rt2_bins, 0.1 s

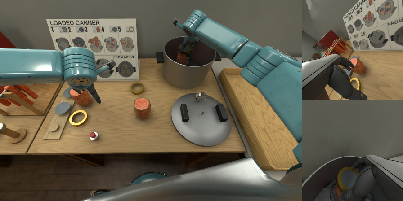R 716 -332 928, 30 15 -94, 47 -88 0, 69, tips 15 4 124, 24 88 126, 6 88 125. L 487 162 936, 0 0 -100, -69 -72 0, 84, tips 15 3 124, 24 -96 126, 6 -96 125. Base. Camera 150 -15 1322, 55 -12 -82, -21 -98 0

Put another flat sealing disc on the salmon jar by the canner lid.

0 128 128 126 128 128 128 112 128 128 128 128 128 128 128 128 128 132 145 127 127 128 138 33 128 128 128 128 128 128 128 128 128 128 128 128
